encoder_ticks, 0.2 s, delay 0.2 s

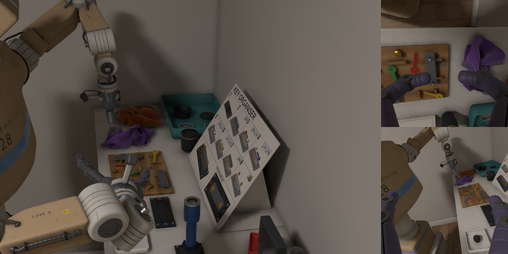R joints 78 51 -67 82 -56 70 153, 384 -161 1132, -29 95 -7, 91 26 -33, 126, tips 0 -74 146, 0 74 147. L joints 137 59 -139 139 -76 6 88, 262 402 941, 1 14 -99, -29 95 13, 34, tips 0 26 130, 0 -25 130. Torso joints 493. Base. Camera 587 -1134 1716, -4 90 -44, 100 6 3
2932,2623,1281,2984,1410,2847,3789,126,0,-74,146,0,74,147,3612,2715,464,3632,1183,2114,3049,34,0,26,130,0,-25,130,493,0,0,2048

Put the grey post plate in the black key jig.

2933,2623,1279,2982,1410,2848,3788,126,0,-74,146,0,74,147,3471,2501,496,3581,1203,2030,3209,31,0,24,130,0,-24,130,493,0,0,2048
